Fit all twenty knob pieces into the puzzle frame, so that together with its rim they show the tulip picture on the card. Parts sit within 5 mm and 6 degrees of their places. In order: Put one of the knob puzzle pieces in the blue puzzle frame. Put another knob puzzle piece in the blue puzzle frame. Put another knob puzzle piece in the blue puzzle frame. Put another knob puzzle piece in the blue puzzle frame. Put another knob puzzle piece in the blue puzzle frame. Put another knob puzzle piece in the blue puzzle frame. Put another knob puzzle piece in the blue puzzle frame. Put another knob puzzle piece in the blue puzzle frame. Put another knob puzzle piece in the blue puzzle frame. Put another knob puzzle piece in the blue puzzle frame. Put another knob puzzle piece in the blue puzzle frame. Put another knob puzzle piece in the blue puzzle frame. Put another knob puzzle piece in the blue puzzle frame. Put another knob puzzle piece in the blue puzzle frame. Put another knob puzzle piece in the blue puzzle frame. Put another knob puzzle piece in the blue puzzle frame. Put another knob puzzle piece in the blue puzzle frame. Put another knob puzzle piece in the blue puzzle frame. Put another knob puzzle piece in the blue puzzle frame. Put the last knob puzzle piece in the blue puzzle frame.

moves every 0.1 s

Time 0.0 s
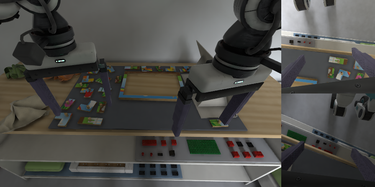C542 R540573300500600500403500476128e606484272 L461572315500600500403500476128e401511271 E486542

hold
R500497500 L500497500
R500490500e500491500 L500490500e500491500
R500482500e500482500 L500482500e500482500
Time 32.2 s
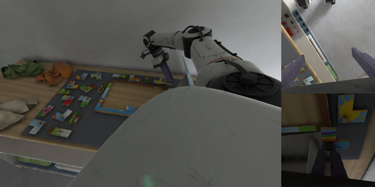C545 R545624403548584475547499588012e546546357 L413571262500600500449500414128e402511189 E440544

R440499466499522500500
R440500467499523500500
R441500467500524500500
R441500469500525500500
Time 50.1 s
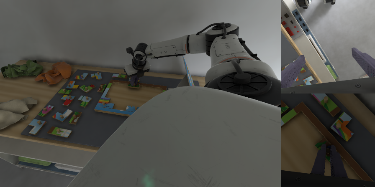C545 R491632409482593531587500549012e564542352 L413571262500600500449500414128e402511188 E440544

R501505500
R501506500
R500505501
R499504501
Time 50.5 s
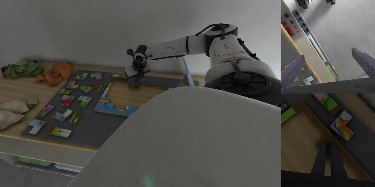C545 R491634409482593531587500549012e563543353 L413571262500600500449500414128e402511188 E440544

hold
R500500501
hold
R500500500
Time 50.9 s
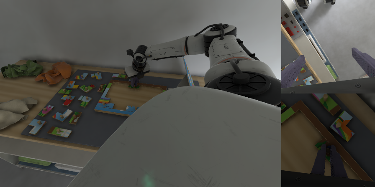C545 R491635409482593531587500549012e563543353 L413571262500600500449500414128e402511188 E440544

hold
hold
R500500500500500500510
R500500500500500500509
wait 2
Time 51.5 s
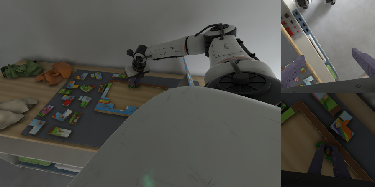C545 R491635409482593531587500549021e563543353 L413571262500600500449500414128e402511189 E440544

R500497500
R500487500
R500477498
R499471491
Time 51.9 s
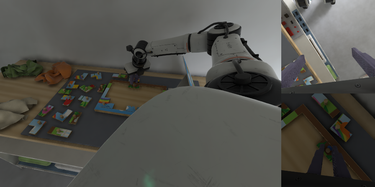C545 R491628408482593531587500549021e565542352 L413571262500600500449500414128e402511188 E440544

R497466483499500499513
R493459473498500499500
R492454465498500499500
R491455459498500498500
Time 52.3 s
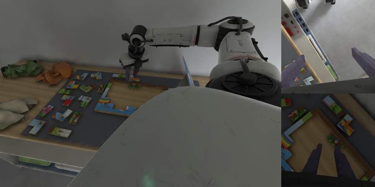C545 R488609395483594530587500549034e569538350 L413571262500600500449500414128e402511189 E441544

R490458454497500498500
R489462451
R489465450498500499500
R489467448497500498500
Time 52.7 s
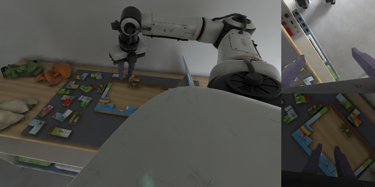C545 R483592374484595527587500549034e569537351 L413571262500600500449500414128e402511189 E440544

R488469446497500498500e480495508 Le500500501
R487471445497500499500
R487472444497500499500
R487475443497500498500
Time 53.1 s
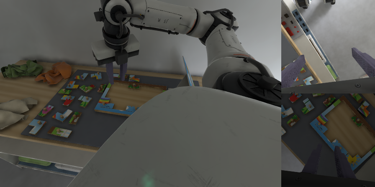C545 R477579349486596524587500549034e558535354 L413571262500600500449500414128e402511189 E440544

R488477445
R489480452498500499500e461486506
R492485461497500499500
R494490472
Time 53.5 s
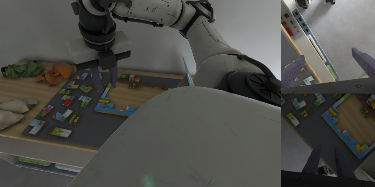C545 R473571330487597522587500549034e541530357 L413571263500600500449500414128e402511189 E440544

R496494483
R498497492e494493499
hold
hold
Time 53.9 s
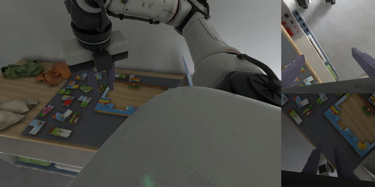C545 R473570327487597522587500549034e537527357 L413571262500600500449500414128e402511189 E440544

hold
B500500502
B500500511
B500500526
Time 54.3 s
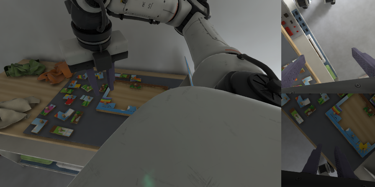C545 R473570327487597521587501549034e539527357 L413571262500600500449500414128e401511190 E440544

R499500499 L499500499 B500500542
R498500499 B500500554
B500500562
L500500499 B500500566
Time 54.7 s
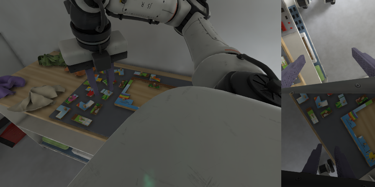C545 R472570327487597521587501549034e541527357 L413571262500600500449500414128e401511191 E440544

B500500566
B500500562
B500500553
B500500541
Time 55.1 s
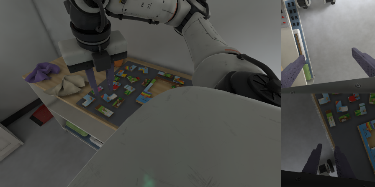C545 R472570327487597521587500549034e539527357 L413571262500600500449500414128e401511190 E441544

L501500501 B500500526
B501500511
R501500501500500500500 L501500502 B509500501
B524500498
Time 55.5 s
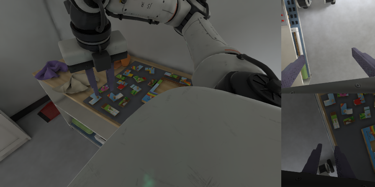C544 R472570327487597522587500549034e537527357 L413571263500600500449500414128e402511188 E440544

B539500499
L496502501 B549500501
B551500501
B544500500
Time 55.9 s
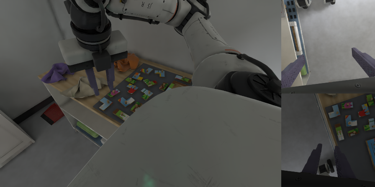C545 R473570327488597521587500549034e540527356 L413571262500600500449500414128e404511187 E441544

B532500500
B516500500
B503500499
B497500495
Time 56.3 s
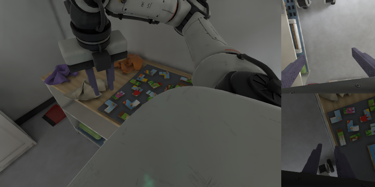C545 R472570327488597521587500549034e537527357 L413571262500600500449500414128e401511188 E441544

B498500489
B500500483
B501500479
R501500500 B501500474
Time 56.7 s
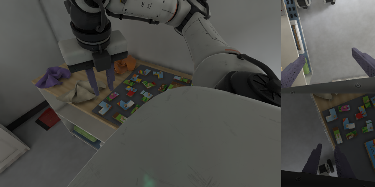C545 R472570327488597521587500549034e536527357 L413571262500600500449500414128e402511187 E441544

B500500469
L501500501 B500500464
B500500460
B500500455
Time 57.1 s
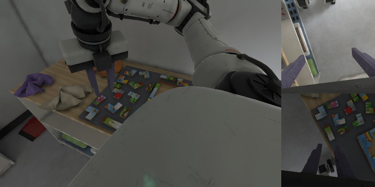C545 R473570327487597522587500549034e535527358 L413571263500600500449500414128e402511187 E441544

B500500451
B500500447
B500500443
B500500439
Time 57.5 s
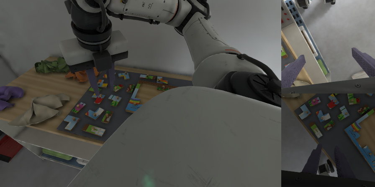C545 R473570327487597521587500549034e534527358 L413571263500600500449500414128e403511186 E441544

R501500500 B500500436
L500500501 B500500433
B500500430
B500500427
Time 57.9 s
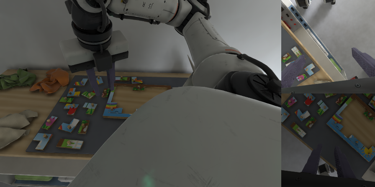C545 R473570327487597521587500549034e534527358 L413571263500600500449500414128e403511186 E441544

B500500425
B500500422
B500500420
B500500419
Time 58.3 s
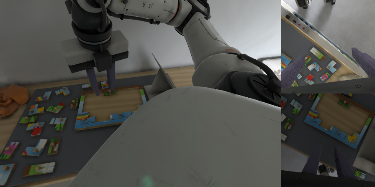C545 R473570327487597521587500549034e533527358 L413571263500600500449500414128e403511185 E440544

B500500418
B500500417
B500500416
B500500416
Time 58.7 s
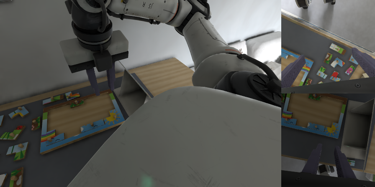C545 R473570327487597521587500549034e533527358 L413571263500600500449500414128e403511185 E440544

B500500416
B500500416
B500500417
B500500418
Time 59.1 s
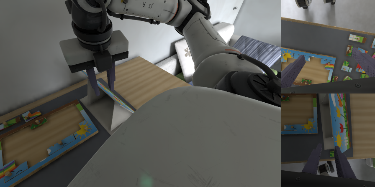C545 R473570327487597521587500549034e533527358 L413571263500600500449500414128e403511185 E440544

B500500419
B500500421
B500500423
B500500425
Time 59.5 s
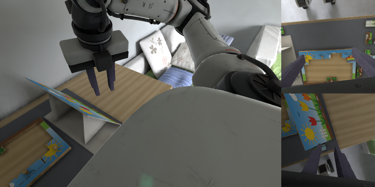C545 R473570327487597521587500549034e534527358 L413571263500600500449500414128e403511186 E440544

B500500427
B500500430
B500500433
B500500436
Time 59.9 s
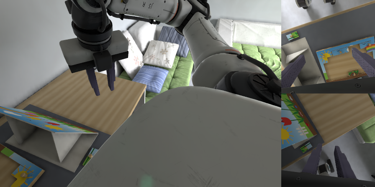C545 R473570327487597521587500549034e534527358 L413571263500600500449500414128e403511186 E440544

B500500439
B500500443
B500500447
B500500451
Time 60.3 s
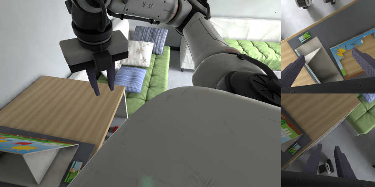C545 R473570327487597521587500549034e535527358 L413571263500600500449500414128e402511187 E440544

L500500499 B500500456
B500500460
R499500500 B500500465
B500500470
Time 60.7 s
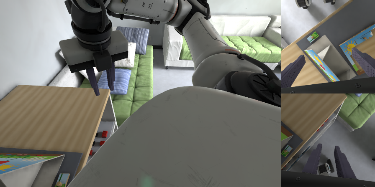C545 R473570327487597521587500549034e536527357 L413571263500600500449500414128e402511187 E440544

B500500474
B500500479
B500500484
L499500499 B500500489
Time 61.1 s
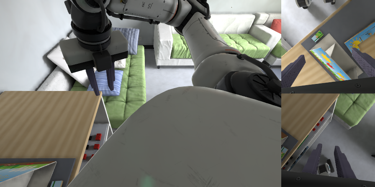C545 R473570327487597521587500549034e537527357 L413571263500600500449500414128e402511188 E440544

B500500494
hold
hold
E501500
E512500
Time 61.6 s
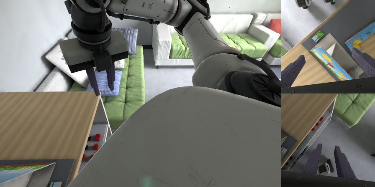C545 R473570327488597522587500549034e538527357 L413571263500600500448500414128e401511189 E441544

E532501
E559501
E587502
E613503
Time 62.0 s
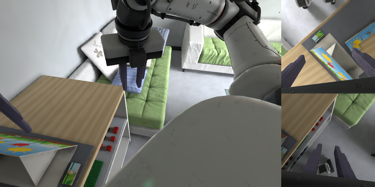C545 R500570331494597524597500524034e571527342 L425571285500600500427500432128e394511217 E456545

E635503
E651503
E663504
E668504
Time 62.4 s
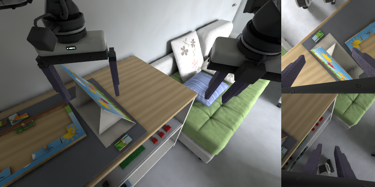C546 R562570310510597523591500458034e624527275 L475571321500600500400500492128e408511287 E495546

E667504
E660504
E647503
E629503
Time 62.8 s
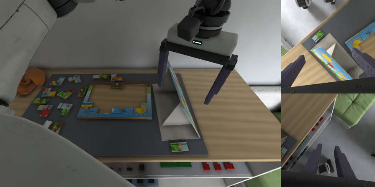C547 R598569252522597511543500410034e623527185 L538570317500600500418500558128e466510333 E535547

E605502
E578502
E548501
hold
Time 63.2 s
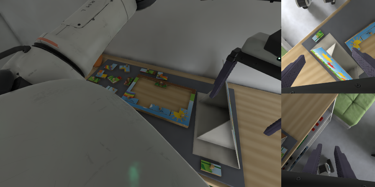C547 R600569219525597503511500401034e601527147 L564570299500600500442500581128e501510339 E554547

hold
hold
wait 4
L500500499
L499500494502498500500
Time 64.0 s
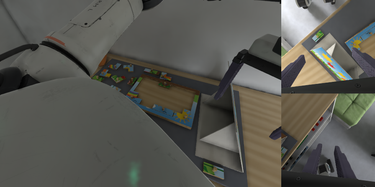C547 R599569217525597502509500400034e600527146 L565570298500600500443500582128e503510339 E555547

L498501487504495499500e509500494
L497502480507493498500e513502492
L496502475508491497500e517502488
L495501471508490495500e518501486
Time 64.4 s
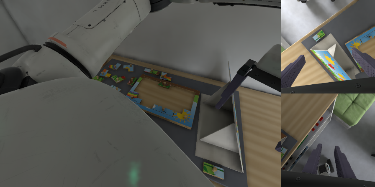C547 R599569217525597502509500400034e600527146 L564571290503600510435494576128e508510335 E555547

L495500470507489493500e518502485
L495500472506489491500e517502485
L495499475505491491500e514502487
L496499480503493492500e511502490
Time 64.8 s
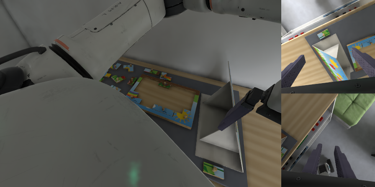C547 R600569217525597502509500400034e600526146 L562571278513597521423497564128e516511329 E555547

L497500487501495495500e507501493
L499500494e503501497
Le501501500
L500500500500500500500
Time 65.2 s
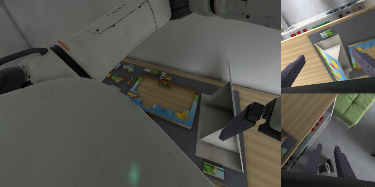C547 R599569217525597502509500400034e600527146 L561571274516596522420500560128e518511327 E555547

hold
hold
L501508499500499499460e499497499
L501518499501497499460e500494497
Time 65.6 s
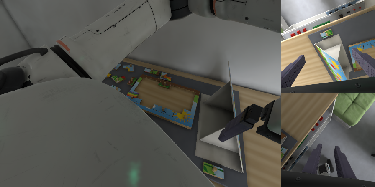C547 R599569217525597502509500400034e600527146 L561572274517596523420500560128e518511326 E555547

L502529499502496499460e505501495
L503538499502495498500
L505548501502495498460
L506554503502495498460
